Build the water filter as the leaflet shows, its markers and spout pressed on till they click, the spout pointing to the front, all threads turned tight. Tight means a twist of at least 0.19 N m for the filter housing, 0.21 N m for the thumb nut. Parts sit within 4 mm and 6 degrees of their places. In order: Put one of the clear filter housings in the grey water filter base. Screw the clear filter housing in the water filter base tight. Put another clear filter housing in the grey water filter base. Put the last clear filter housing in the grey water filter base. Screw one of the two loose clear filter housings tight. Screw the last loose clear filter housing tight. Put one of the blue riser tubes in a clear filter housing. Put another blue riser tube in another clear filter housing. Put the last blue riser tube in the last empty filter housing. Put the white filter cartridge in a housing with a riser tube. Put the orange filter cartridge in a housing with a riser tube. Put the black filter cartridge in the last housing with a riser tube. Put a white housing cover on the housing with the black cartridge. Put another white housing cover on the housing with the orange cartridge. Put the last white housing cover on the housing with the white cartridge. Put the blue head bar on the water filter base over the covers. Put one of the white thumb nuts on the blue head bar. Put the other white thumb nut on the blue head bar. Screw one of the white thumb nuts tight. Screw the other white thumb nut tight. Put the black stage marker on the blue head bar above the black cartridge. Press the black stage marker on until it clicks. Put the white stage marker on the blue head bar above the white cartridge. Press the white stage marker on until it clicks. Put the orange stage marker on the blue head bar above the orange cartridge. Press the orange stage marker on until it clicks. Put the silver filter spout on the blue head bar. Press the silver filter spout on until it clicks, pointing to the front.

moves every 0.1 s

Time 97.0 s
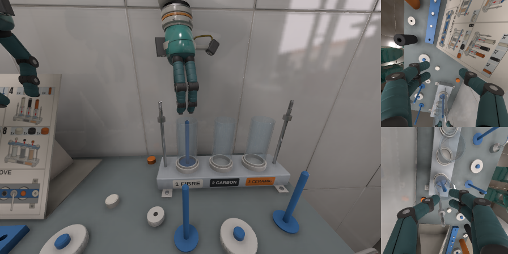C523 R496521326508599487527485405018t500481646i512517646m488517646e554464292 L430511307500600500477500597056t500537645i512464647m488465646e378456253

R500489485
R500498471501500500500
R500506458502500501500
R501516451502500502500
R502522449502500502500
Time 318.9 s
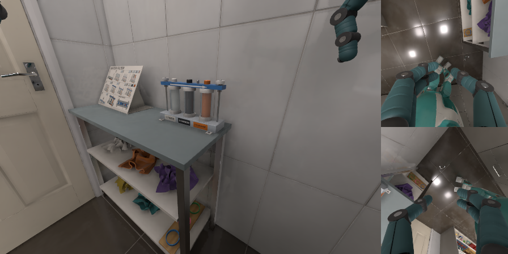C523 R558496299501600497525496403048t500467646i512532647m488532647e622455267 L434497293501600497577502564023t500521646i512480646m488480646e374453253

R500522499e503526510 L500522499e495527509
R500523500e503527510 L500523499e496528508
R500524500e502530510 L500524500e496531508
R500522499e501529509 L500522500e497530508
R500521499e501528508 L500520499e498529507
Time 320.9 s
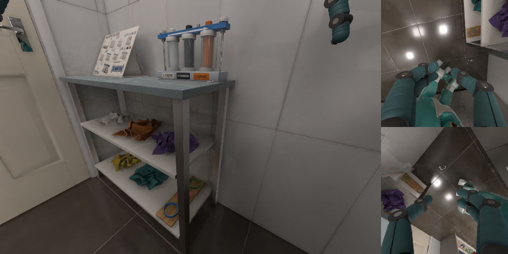C523 R558489304501600498525498403048t500467646i512532647m488532647e624456284 L434490298501600498577501564023t500521646i512480646m488480646e370456269

R500521500e500522504 L500521500e500522503
R500520500e500521504 L500520500e500522504
R500519500e500519503 L500519500e500520503
R500520500e500520504 L500520500e499520503
R500521500e500523505 L500521500e499522504
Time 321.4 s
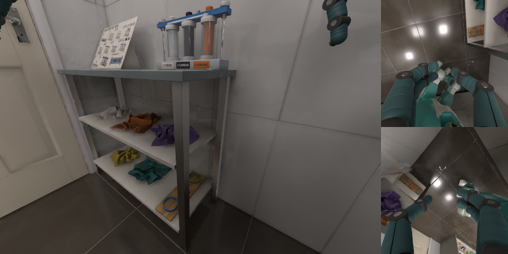C523 R558490305501600498525498403048t500467646i512532647m488532647e624457286 L434490299501600498577501564023t500521646i512480646m488480646e370457271

R500522501e500524505 L500522500e500524505
R500523501e500524505 L500523500e499525505
R500524500e500525505 L500524501e499525505
R500523500e500525506 L500523500e499525505
R500523500e500525506 L500523500e499526506
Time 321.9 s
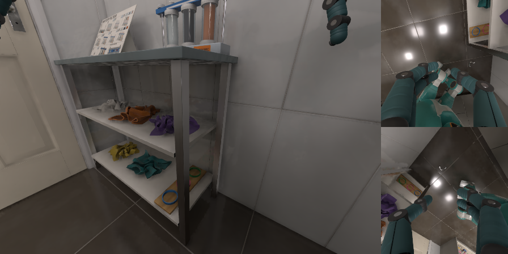C523 R558490305501600498525498403048t500467646i512532647m488532647e624458288 L434490299501600498577501564023t500521646i512480646m488480646e369458273

R500524500e500525506 L500523500e499526506
R500523500e500525507 L500523500e500526507
R500523500e499526508 L500523500e500526507
R500522500e499526508 L500522500e500526507
R500522500e499526508 L500522500e500527507
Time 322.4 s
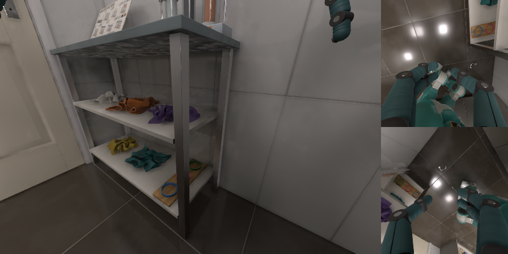C523 R558489304501600498525498403048t500467646i512532647m488532647e625459291 L434489298501600498577501564023t500521646i512480646m488480646e369458276

R500521500e499524507 L500522500e500525507
R500520500e499523507 L500521500e500525507
R500518499e499522507 L500518500e500523507
R500516499e499520507 L500515500e500520507
R500513500e498519509 L500512499e501520509
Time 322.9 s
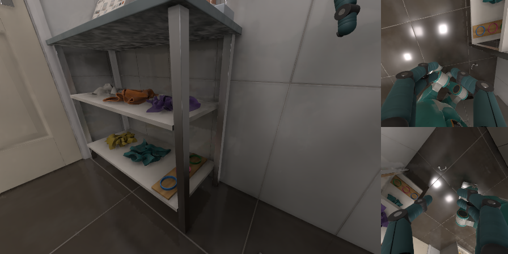C523 R558487303501600498525498403048t500467646i512532647m488532647e624459294 L434487297500600498577501564023t500521646i512480646m488480646e369459278

R500509500e498514507 L500509499e501516507
R500505500e499508504 L500506500500500500500e501510504
R500503499501500500500 L500503499e501504502
hold
R500501500
hold
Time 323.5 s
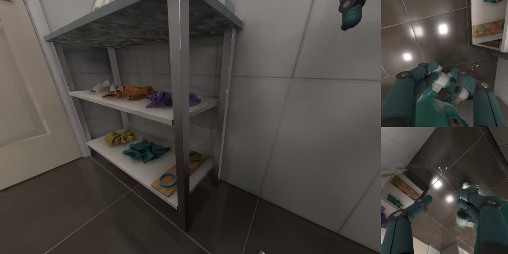C523 R558485302501600499525499403048t500467646i512532647m488532647e624460295 L434486296500600498577501564023t500521646i512480646m488480646e369461280

hold
R502510505500499500500t500499500i500501500m500501500e504500493
R504521511500498500500e510496483
R506533516500496500500e512493477
R507541518500495500500e512497480
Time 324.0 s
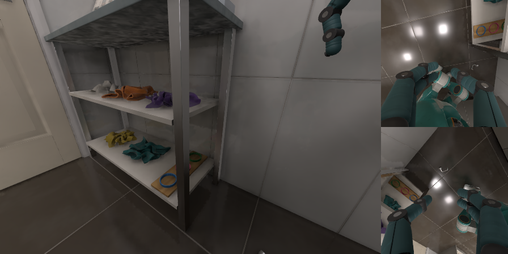C523 R560496307501600498529498404049t500467646i512533647m488533647e628459289 L434486296501600498577501564023t500521646i512480646m488480646e369461280

R508547518500495500500
R507549517501494500500
R505550515501494500500
R504551513500494500500
R503551510500494500500
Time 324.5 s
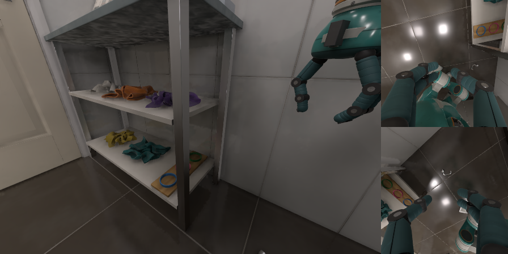C523 R563523315501600498539497408049t500466646i512533647m488533647e630465285 L434486296501600498577501564023t500521646i512480646m488480646e369461280

R503551508501495500500
R502551506501495500500 L500500500
R501552504501495500500
R501552503501496500500
R502552503500497500500
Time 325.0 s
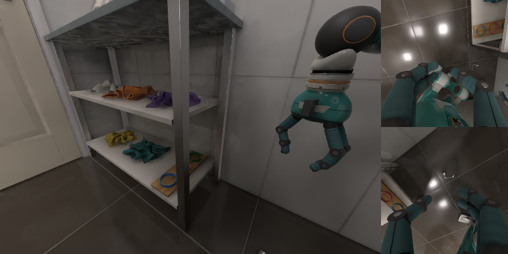C523 R564551318501600499547498412049t500466646i512533647m488533647e630479285 L434486296500600498577501564023t500521646i512480646m488480646e369461281

R501551503500497500500
R501552502501496500500
R501552501501496500500
R501551501500497500500
R501551502500497500500
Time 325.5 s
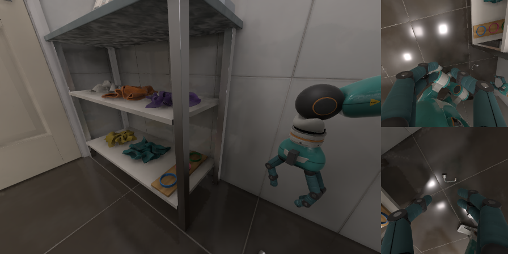C523 R564579318501600498552498415049t500466646i512533647m488533647e626496284 L434486296500600498577501564023t500521646i512480646m488480646e369461281

R501552501501497500500
R501552500501497500500
R501552500501497500500e486526498
R501551501500498500500
R501551501500498500500
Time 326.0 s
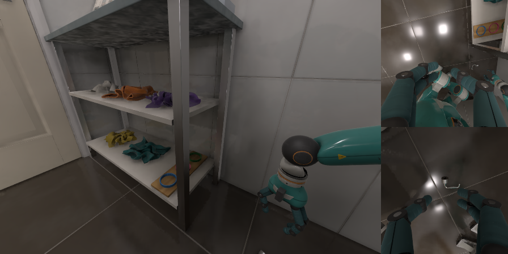C523 R564608319501600498557498418049t500466646i512533647m488533647e619512283 L434486296501600498577501564023t500521646i512480646m488480646e369461280

R501552500501497500500e481524501
R501552500501497500500e479523502
R501551501501497500500
R501550500
R501541500500498500500
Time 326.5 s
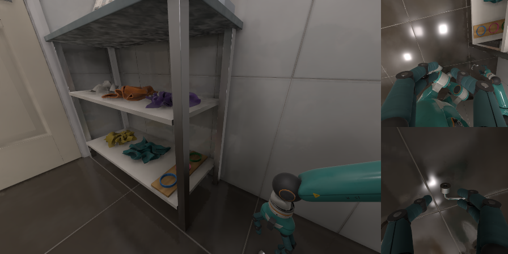C523 R564636319501600499561498421049t500466646i512533647m488533647e607526282 L434486296500600498577501564023t500521646i512480646m488480646e369461280

R500530500
R500515500
R500505500
hold
hold
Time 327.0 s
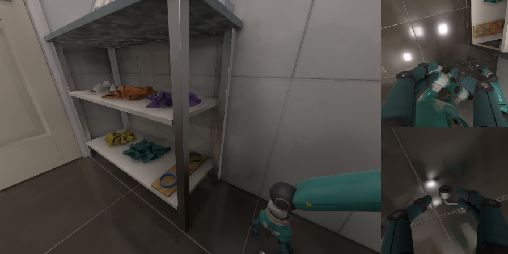C523 R564642319501600499562498421049t500466646i512533647m488533647e602530282 L434486296500600498577501564023t500521646i512480646m488480646e369461280

R498505498504501495500
R496511495508502490500
R494515493509502488500
R495516495508502489500
R495517497507502491500
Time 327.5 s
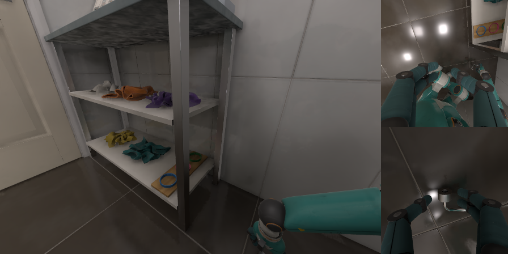C523 R563648317518598511559499419049t500466646i512533647m488533647e595536279 L434486296500600498577501564023t500521646i512480646m488480646e369461280

R498517498506502492500
R500516499504501494500e481509500
R501513500503501497500e485505503
R501507502
R501503501
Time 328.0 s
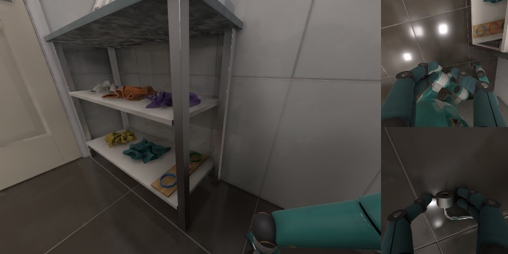C523 R563655317525595517557499418049t500466646i512533647m488533647e586540279 L434486296501600498577501564023t500521646i512480646m488480646e369461280

hold
Rt500505500i500495500m500496500
Rt500512500i500487500m500488500
Rt500513500e501498504
Rt500512500i500487500m500488500
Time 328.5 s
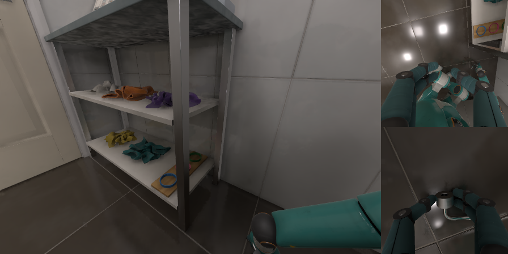C523 R563655317525595517557499418030t500476646i512523647m488524647e586540279 L434486296500600498577501564023t500521646i512480646m488480646e369461280

Rt500503499i500497499m500498500
Rt500511496i500492497m500493498
Rt500520491i500485494m500486495
Rt500524489i500482493m500483493
Rt500522490
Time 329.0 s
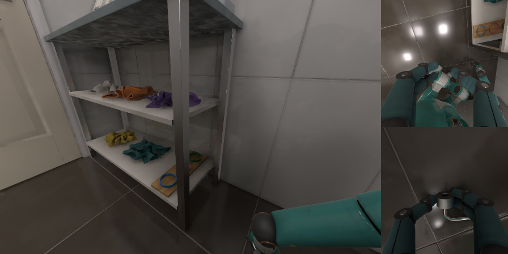C523 R563655317525595517557499418026t500479645i512522646m488522646e586540280 L434486296500600498577501564023t500521646i512480646m488480646e369461280

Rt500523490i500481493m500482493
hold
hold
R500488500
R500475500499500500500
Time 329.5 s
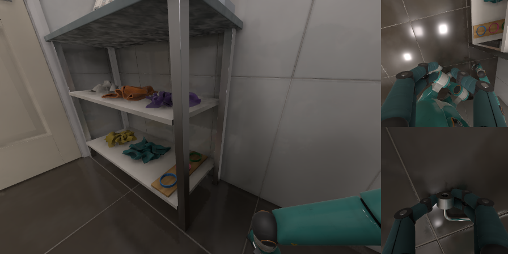C523 R563651317525595517557499418026t500479645i512521646m488522646e588539280 L434486296500600498577501564023t500521646i512480646m488480646e369461280

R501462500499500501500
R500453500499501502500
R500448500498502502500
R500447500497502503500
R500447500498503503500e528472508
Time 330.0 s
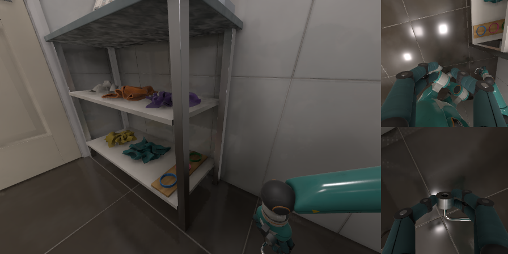C523 R563625317521597513555499417026t500479645i512521646m488522646e606527282 L434486296501600498577501564023t500521646i512480646m488480646e369461280

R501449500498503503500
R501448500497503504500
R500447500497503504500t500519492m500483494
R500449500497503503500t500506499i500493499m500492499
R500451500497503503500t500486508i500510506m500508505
